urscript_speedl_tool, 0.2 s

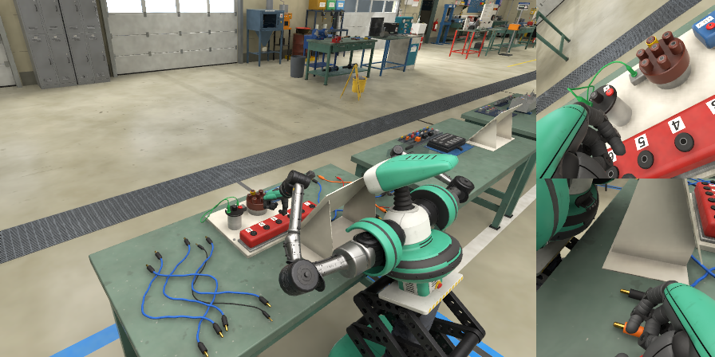R 644 840 1397, 29 88 -38, -82 2 -57, 12, tips 17 28 107, 18 66 107, 6 44 74, -10 40 66, -21 39 59. L 60 753 1092, 1 100 0, 74 -1 -67, 10, tips 18 -29 106, 17 -65 108, 6 -44 74, -10 -40 66, -21 -39 60. Base. Camera 917, 2 48 88, 100 -4 0

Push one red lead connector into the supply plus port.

speedl(in_tool([-0.002, 0.026, 0.143, -0.01, 0.01, -0.27]), a=5) # right
rq_move(225) # right
set_thumb([0.000, 0.000, 0.000]) # right
set_index([0.000, 0.000, 0.000]) # right
set_middle([0.000, 0.000, 0.000]) # right
set_ring([0.000, 0.000, 0.000]) # right
set_little([0.000, 0.000, 0.000]) # right
speedl(in_tool([0.000, 0.000, 0.000, 0.00, 0.00, 0.00]), a=5) # left
rq_move(227) # left
set_thumb([0.000, 0.000, 0.000]) # left
set_index([0.000, 0.000, 0.000]) # left
set_middle([0.000, 0.000, 0.000]) # left
set_ring([0.000, 0.000, 0.000]) # left
set_little([0.000, 0.000, 0.000]) # left
set_base([0.000, 0.000, 0.00])
